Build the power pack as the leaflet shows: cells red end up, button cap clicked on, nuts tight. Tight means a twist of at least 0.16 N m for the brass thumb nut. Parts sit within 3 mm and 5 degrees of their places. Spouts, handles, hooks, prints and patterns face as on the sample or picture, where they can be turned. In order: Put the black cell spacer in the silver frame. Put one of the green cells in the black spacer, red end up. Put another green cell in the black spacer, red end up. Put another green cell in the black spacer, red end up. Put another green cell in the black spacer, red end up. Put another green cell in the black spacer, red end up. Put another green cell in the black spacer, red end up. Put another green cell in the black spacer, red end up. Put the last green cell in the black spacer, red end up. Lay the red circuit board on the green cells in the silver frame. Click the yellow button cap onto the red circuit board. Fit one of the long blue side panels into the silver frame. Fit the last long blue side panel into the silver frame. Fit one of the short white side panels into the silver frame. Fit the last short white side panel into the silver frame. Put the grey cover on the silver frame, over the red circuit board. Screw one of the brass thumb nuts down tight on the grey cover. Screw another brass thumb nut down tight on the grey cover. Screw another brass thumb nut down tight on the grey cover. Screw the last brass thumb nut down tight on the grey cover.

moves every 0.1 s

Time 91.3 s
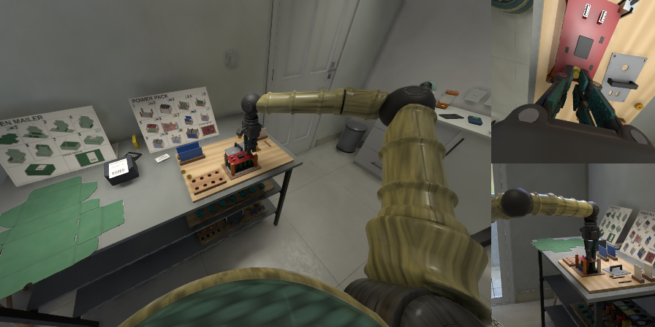C542 R505626414499600500451500587012e612549362

R500502500
R500501499
hold
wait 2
R499501500
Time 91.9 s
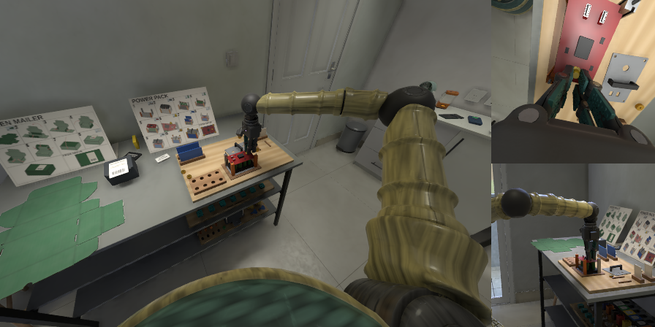C542 R506626414499600500451500587012e612549362

R499502500
R500503500
R500505500
R500508500
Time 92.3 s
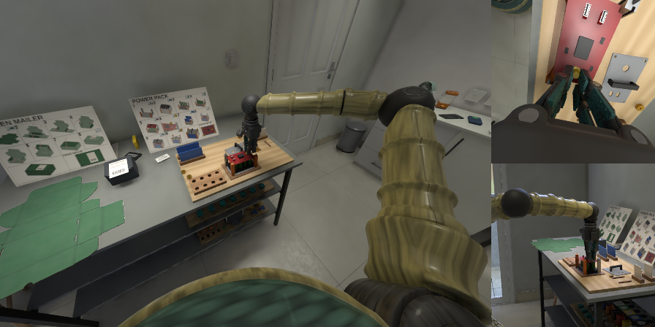C542 R506627414499600500451500587012e612549363

R500511500
R500515500
R500518500
R500521500
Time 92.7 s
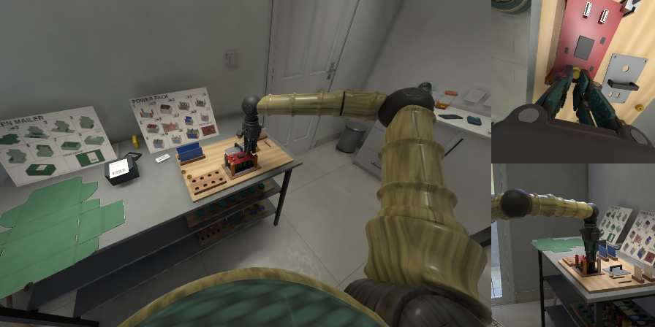C542 R505628415498600500451499587012e612550363

R500522500
hold
hold
R501516499
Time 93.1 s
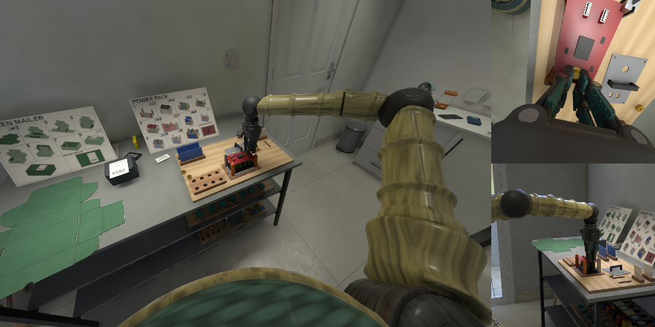C542 R505628415497600500451499587012e612550363

R501510499
R500503500
R500497500
R500495500
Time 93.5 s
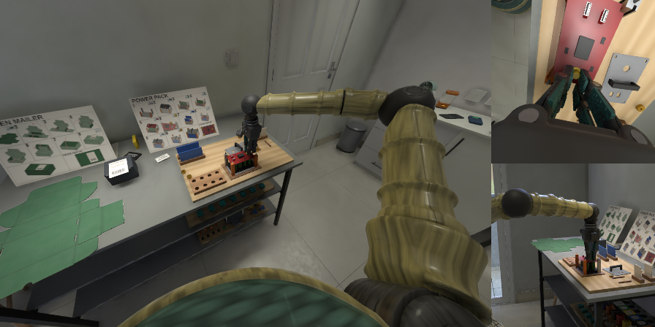C543 R506627414499600500451500587012e612549362

R499494499
R499496499
hold
R500499500
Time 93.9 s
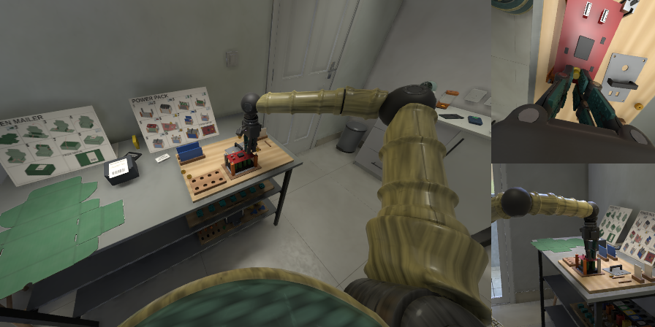C542 R506626414500600500451500587012e612548362

hold
hold
hold
R500501500
R500502500
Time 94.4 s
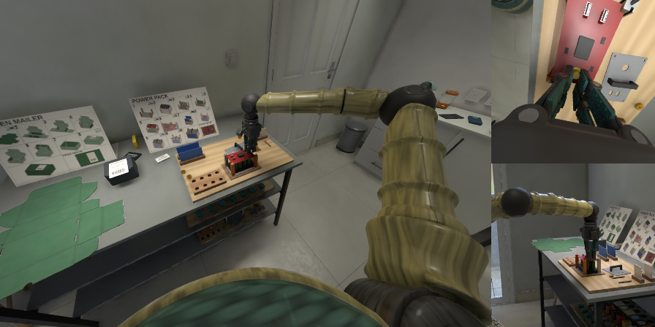C542 R506626414500600500451500587012e612548362

R499504500
R499504499
R499503499
R500502500
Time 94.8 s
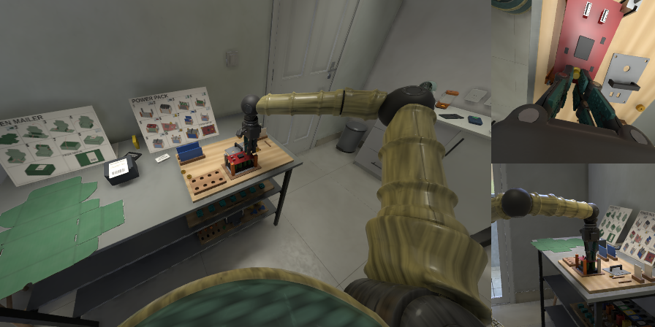C542 R505627414500600500451500587012e612549362

R500501500
hold
hold
R500501500500500500510
hold
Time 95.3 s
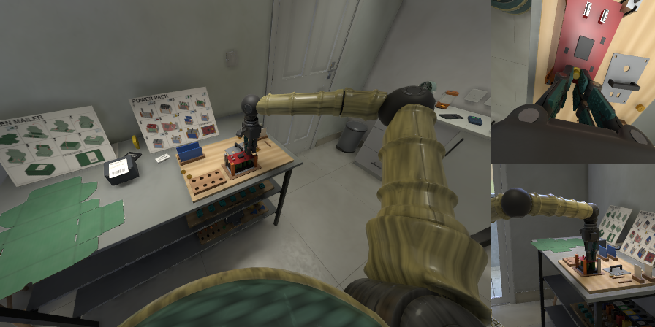C542 R506627414499600500451500587015e612549362

hold
hold
R499499499
hold
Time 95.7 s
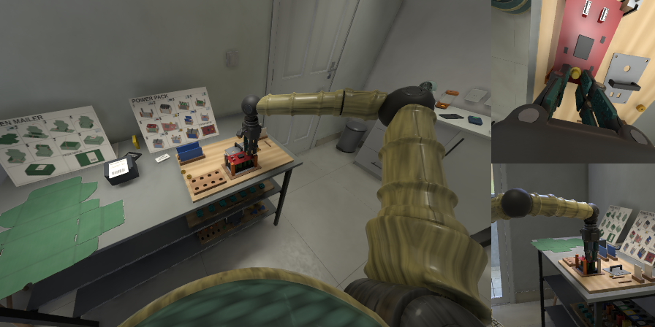C542 R506628414499600500451500587022e612549362

hold
hold
R500496500
R500492500e502500499
R499487499e502499499
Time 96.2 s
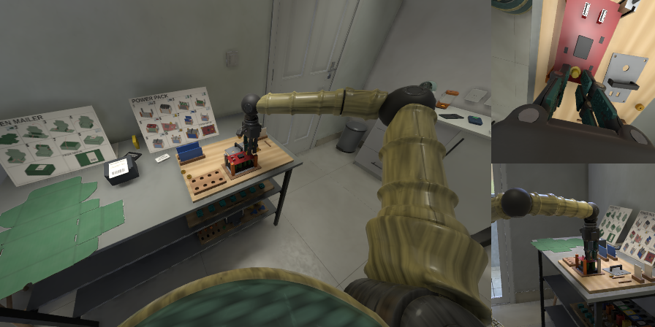C542 R506626414499600500451500587022e612549362

R498484499
R491484500
R480486501
R466490502
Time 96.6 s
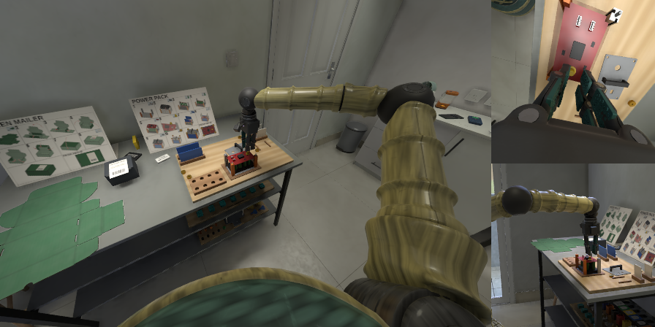C542 R501620414499600500451500587022e609546363

R455494503
R449496503
R448498503
R448499503
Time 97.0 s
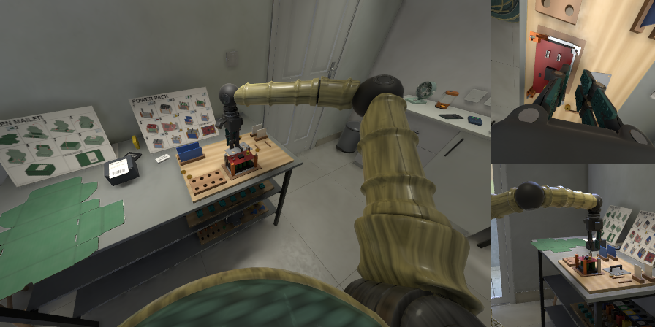C542 R481618416500600499451500587022e591544370

R448500503e454502513
R448500503
R448502503
R448503503
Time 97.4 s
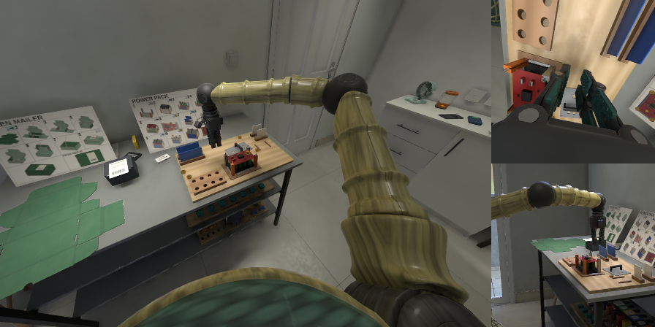C542 R459618417500600499451500587022e570544374

R448504502
R449505503
R451507503
R458508502
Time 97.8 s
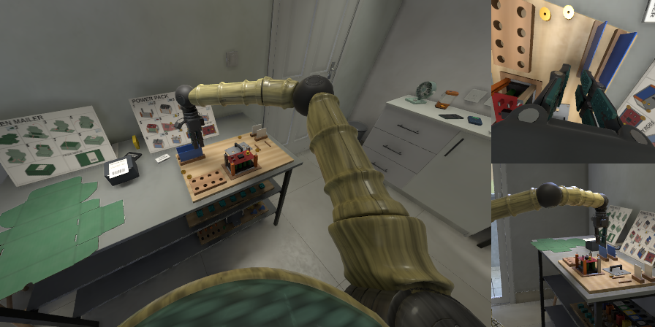C542 R437621418500600499451501587022e548546376

R467508502
R481508502
R491507501
hold
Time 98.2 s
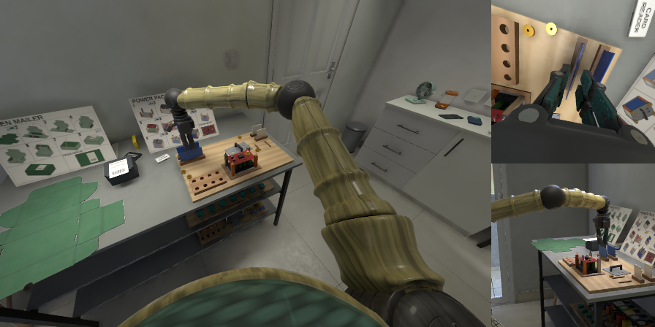C542 R427624419500600500451500587022e538549376

hold
hold
R500500500
R500501500500499500500
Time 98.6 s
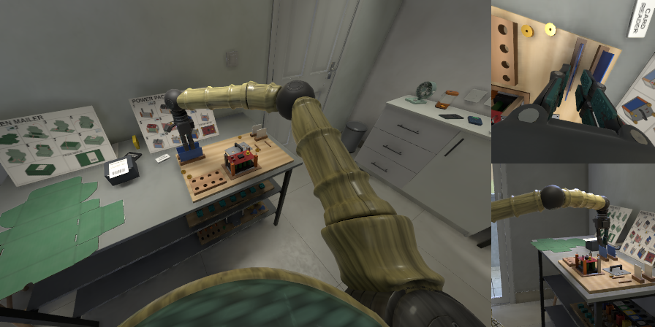C542 R427624419500600500451500587022e538549376

R500506500
R500511500
R500514500
R500513500
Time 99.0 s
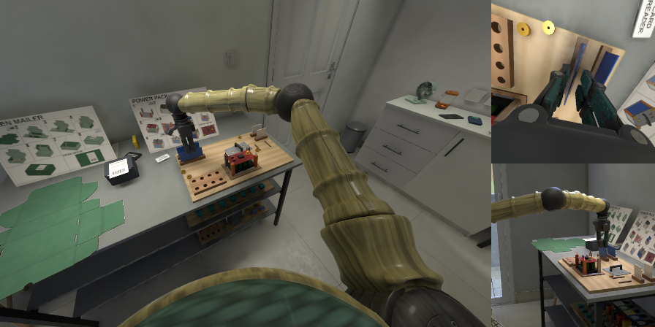C542 R427629419500600500450500587022e538551376

R500508500
hold
hold
R500499500500500500478
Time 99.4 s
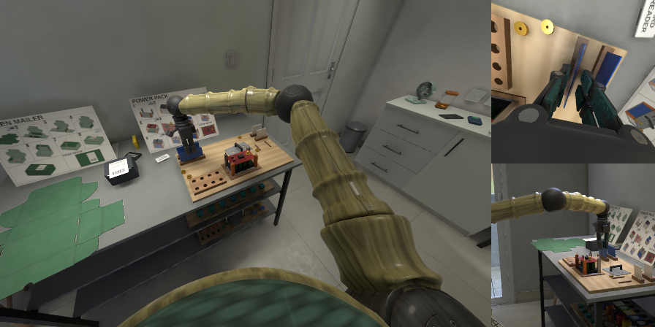C542 R427630419500600500450500587022e538552377

hold
hold
hold
hold
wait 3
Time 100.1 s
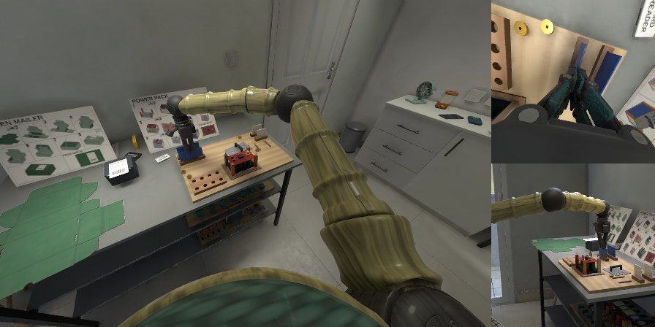C542 R427630419499600500450500587002e538552377

R500488499
R501476499
R509468496
R520467493
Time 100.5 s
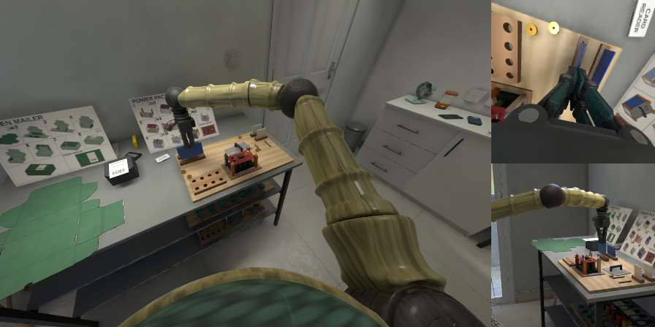C542 R430620418499600500450499587002e540548376

R532468491
R541473489
R546478487
R548482486
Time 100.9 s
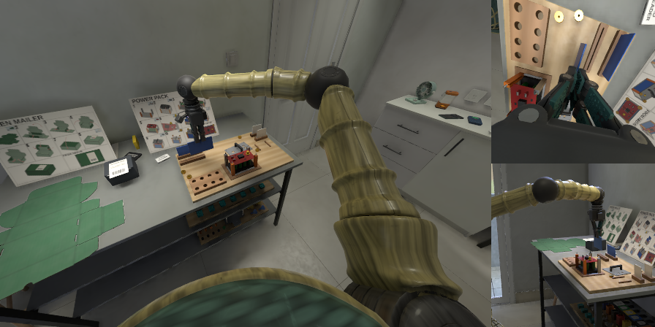C542 R447609413499600501450499587002e558540374

R549485485e550494493
R549487485
R549489485
R550490485
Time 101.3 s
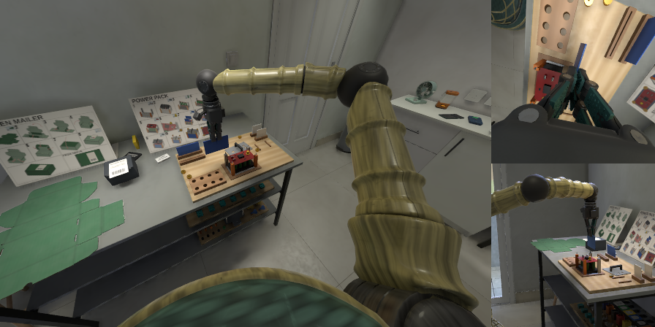C542 R468603407499600500450499587002e580537370

R550492485
R551494485
R550497486
R547501486
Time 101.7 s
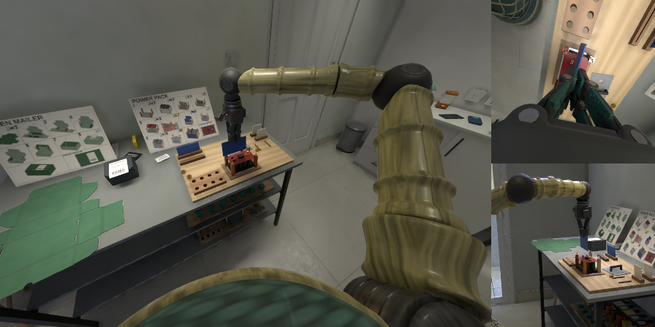C542 R490601401499600500450499587002e601536363

R537507489
R524511493
R512511496
R504507499
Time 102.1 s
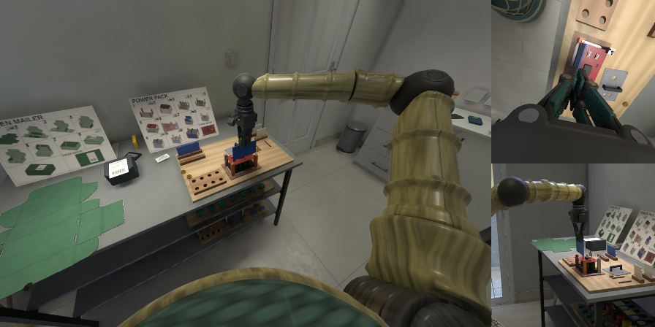C542 R499605398499600500450500587002e612538359

R500504499
hold
hold
R499500500
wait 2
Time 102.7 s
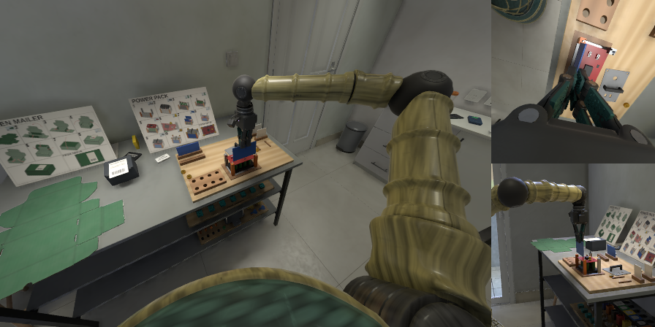C542 R499606398499600500450500587002e612539359

R500502500
R500506500e500506502
R500508500
R500508500
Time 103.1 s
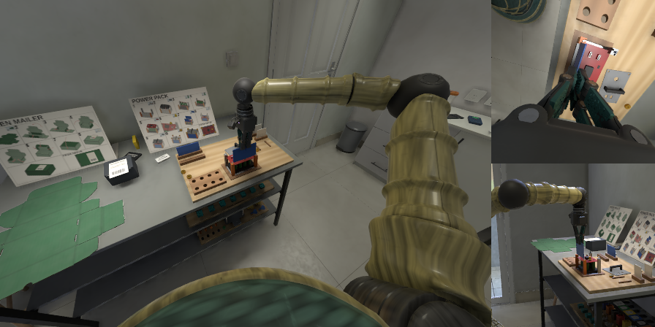C543 R499609398499600499450500587002e612541360

R499505499
R499503499
hold
R500502500
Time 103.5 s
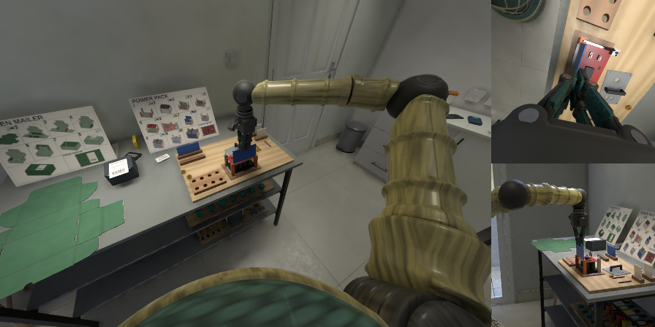C542 R499610398499600499450500587002e612541360

hold
hold
R499500500
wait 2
R500507500
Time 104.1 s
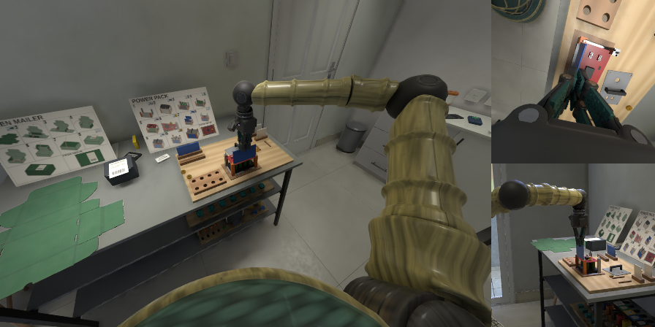C542 R499611398500600499450500587002e612541360

R500515500
R499522500
R499525500
R500528500
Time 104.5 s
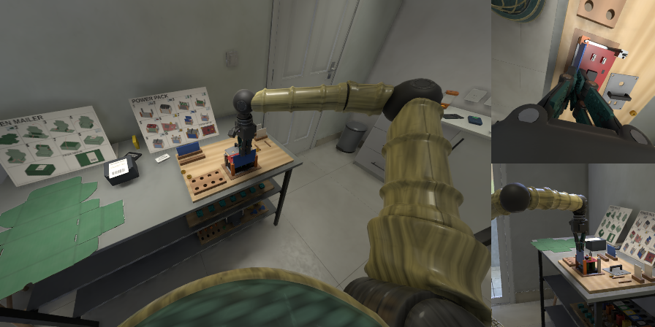C542 R499619398500600499450500587002e612545361

R500528500
R500521500
R499513500
R499506500
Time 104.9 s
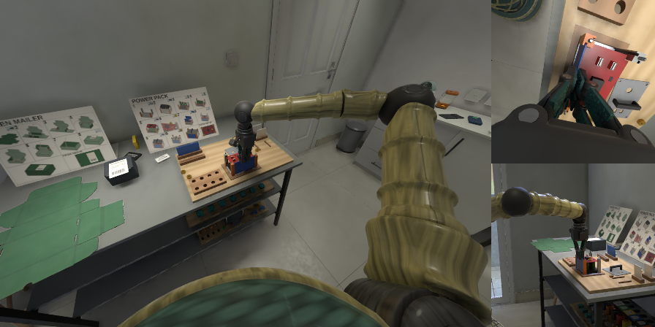C542 R499629398499600499450500587002e611548362

hold
hold
R500501500500500500510
R500501500500500500503
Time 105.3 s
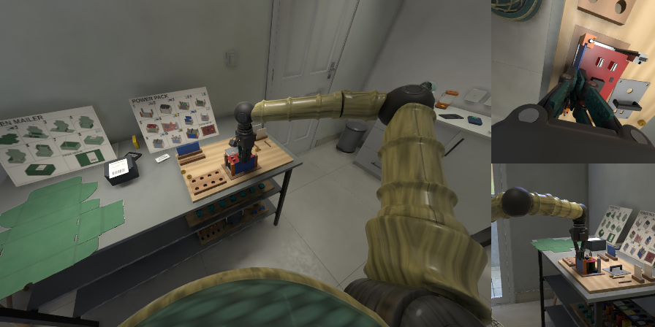C542 R499629398499600499451500587009e611548363

hold
hold
hold
hold
R499499500
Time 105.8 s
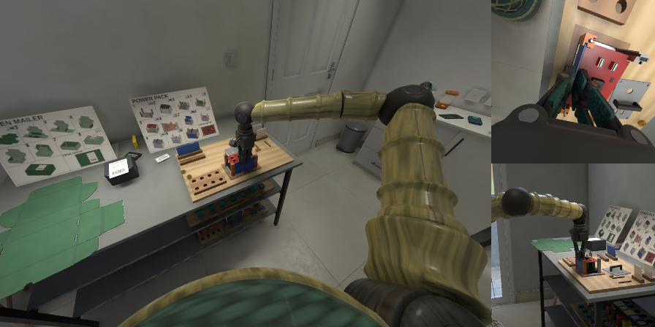C542 R499629398499600499451500587008e612548362

hold
hold
hold
R500492499
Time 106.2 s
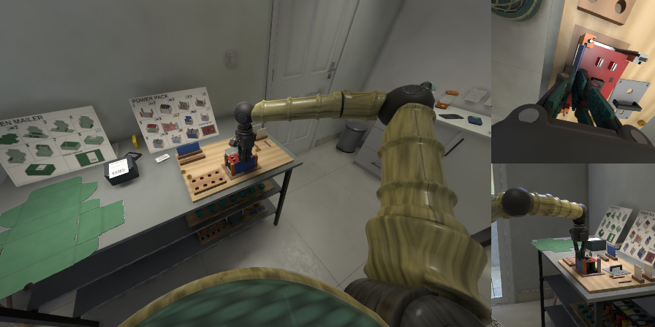C542 R499629398499600499451500587008e611548363

R498484500500500500514e500497499
R490480503
R479483508
R465486514
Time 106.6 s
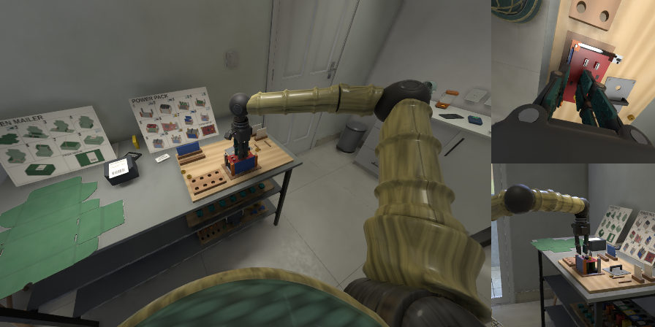C542 R493621401499600499451500587022e608545364

R455490518
R450493520
R449496521
R449497521
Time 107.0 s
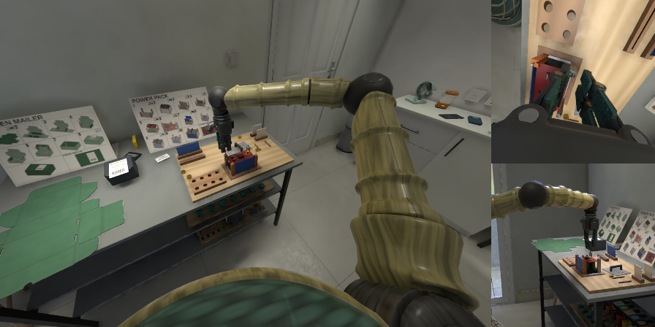C542 R472618410500600499451501587022e587543371

R448498521e449504513
R448500521e447507512
R449502521
R449502522
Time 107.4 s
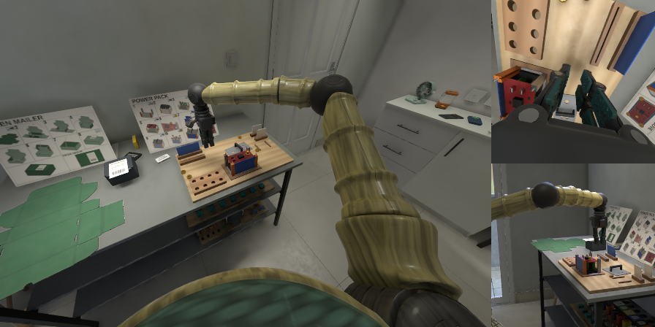C542 R450619419500600499451501587022e564545375

R449503521
R449505521
R451506521
R458508518
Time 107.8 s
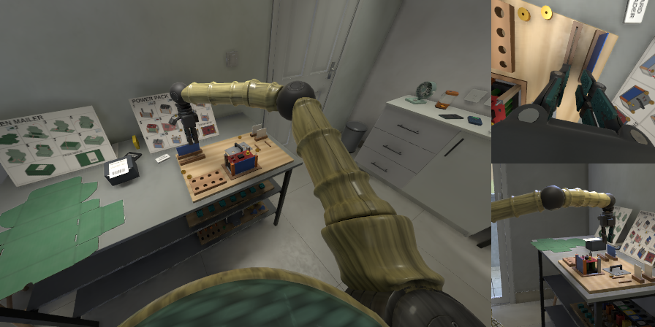C542 R428621428500600499450501587022e539550376

R465509515
R478509509
R489507505
R497504502
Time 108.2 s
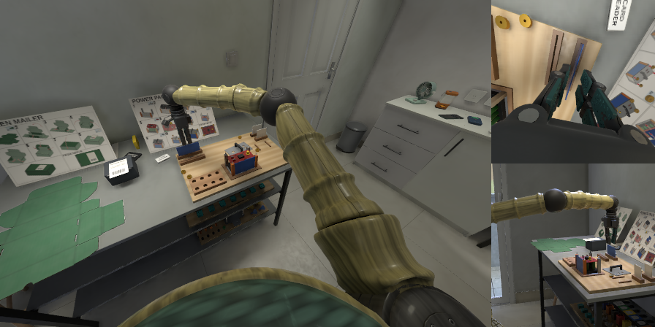C542 R420624431500600499451500587022e526554375

hold
hold
hold
R501506501
R501512501
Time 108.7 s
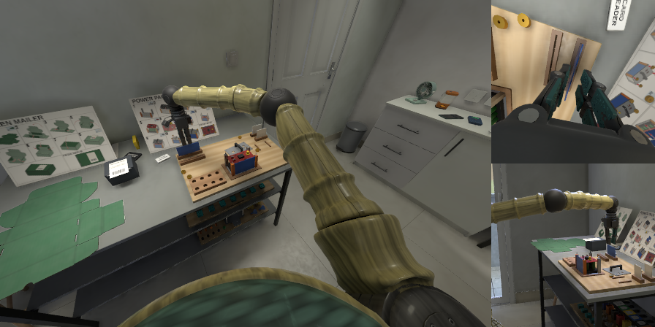C542 R420625431499600500450500587022e526554375

R501515500
R500512500
R500506499
hold
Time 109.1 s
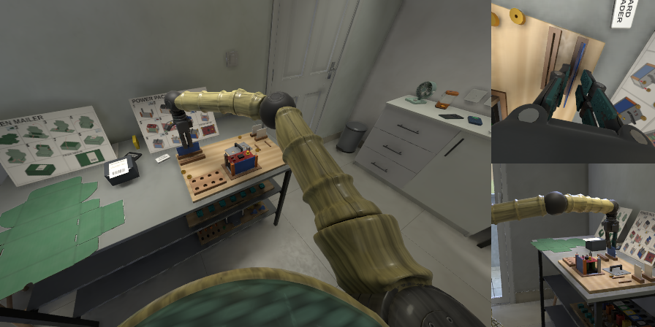C542 R420630431500600500450500587022e526557375

R500500500
R500500500500500500478
hold
hold
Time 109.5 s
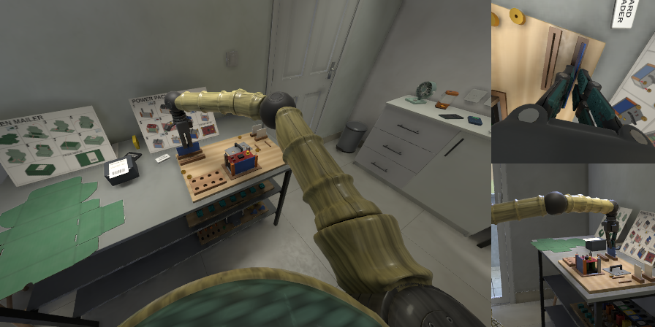C542 R420630431500600500450500587002e526557375

R500499500
hold
hold
R500496500
R500492500
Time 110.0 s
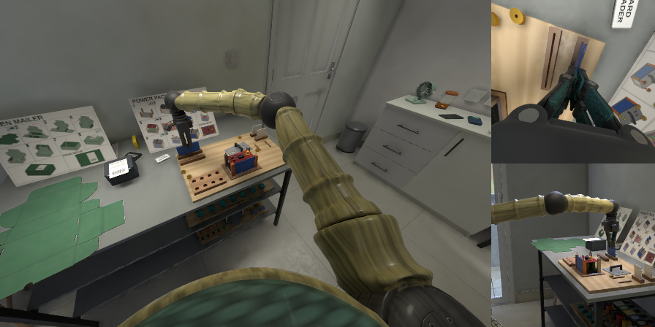C542 R420630431500600500450500587002e526557375

R500486500
R501482499
R508480498
R517481496
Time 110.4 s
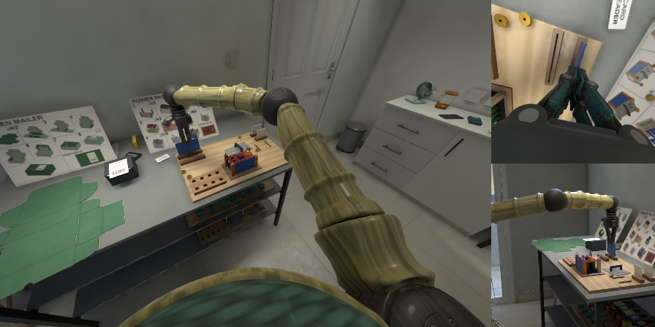C542 R422623431500600500450500587002e528553375

R530481494
R540480491500500500500
R545481490
R546482490
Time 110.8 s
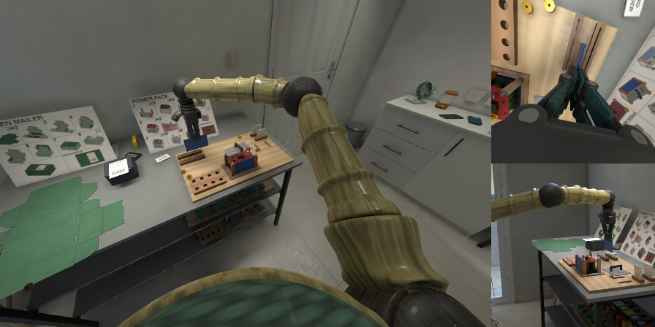C542 R437615428499600501450499587002e546546376

R546484490
R547485489
R548486489
R549486490
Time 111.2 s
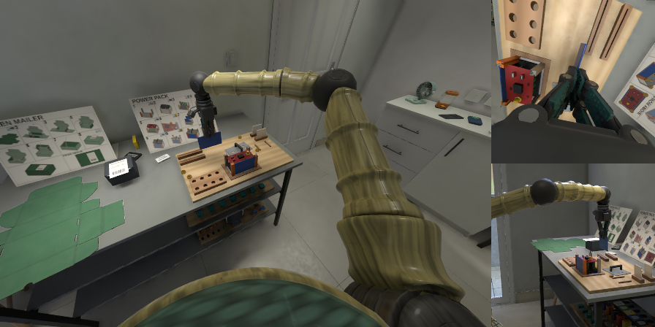C542 R457608423499600501450499587002e567541374

R549488490
R549490489
R547492489
R543495490e541502488
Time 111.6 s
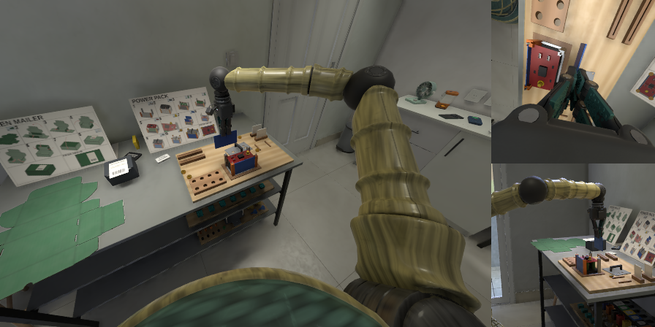C542 R478604419499600501450499587002e587538369

R534500493e532505491
R523505495
R511506497
R502506499
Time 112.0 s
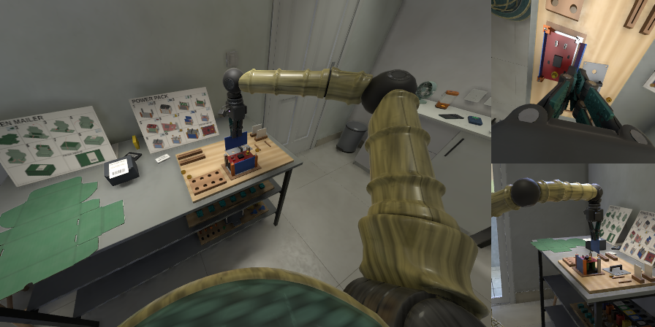C542 R489605417499600500450500587002e598540366

hold
R499502500
hold
hold
